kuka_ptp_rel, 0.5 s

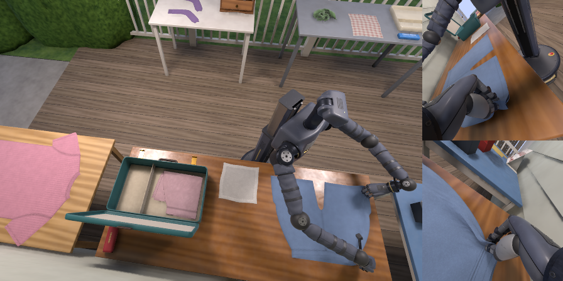R joints 74 31 -73 53 86 -52 -19, 732 -215 34, 2 1 -100, 82 57 2, 0, tips 17 35 125, 21 49 125, 6 49 126, -12 47 122, -27 49 110. L joints 65 27 -54 65 98 -106 -93, 542 154 49, -2 -2 -100, 65 76 -3, 0, tips 14 -37 125, 22 -51 126, 3 -51 125, -12 -47 122, -27 -49 110. Torso joints 576. Base. Camera 163 -819 1392, -35 30 -88, 65 76 0

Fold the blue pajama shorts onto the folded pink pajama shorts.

R: PTP_REL {A1 1.12, A2 5.30, A3 1.25, A4 7.66, A5 0.28, A6 -1.09, A7 2.97}
R: GRIP(0.1)
L: PTP_REL {A1 6.13, A2 2.90, A3 -4.22, A4 9.43, A5 6.86, A6 1.41, A7 9.59}
